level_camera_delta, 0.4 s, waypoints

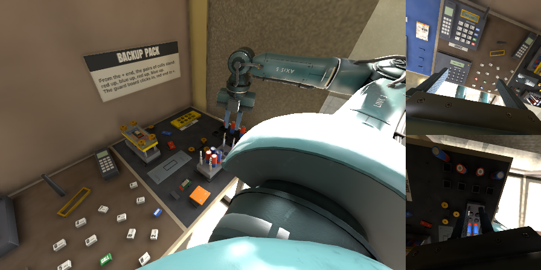R 102 321 447, 0 100 0, 94 0 -35, 24. L -412 155 96, 0 100 0, 60 0 80, 110. Base. Head -53 39. Camera 438, 0 63 77, 100 0 0

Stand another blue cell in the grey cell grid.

R558507559500540501507 L500500500 B500500500
